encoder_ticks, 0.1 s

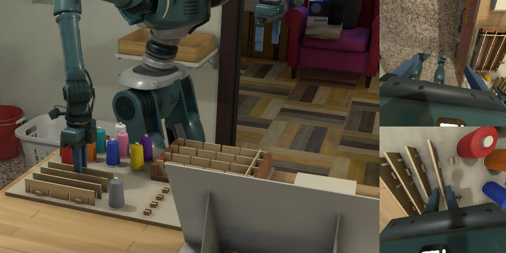R joints 17 110 -84 93 -53 28 129, 138 -633 53, 0 0 -100, -21 98 0, 18. L joints 104 2 -89 84 -76 92 -97, 410 -76 323, 0 0 -100, 0 -100 0, 110. Torso joints 466. Base. Camera 1154 -1819 772, -47 81 -36, 86 51 3
2240,3294,1087,3101,1450,2366,3518,18,3230,2069,1031,3004,1180,3100,940,110,466,0,0,2048

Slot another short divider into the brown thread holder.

2233,3276,1086,3089,1447,2353,3521,14,3230,2070,1031,3004,1179,3100,940,110,466,0,0,2048
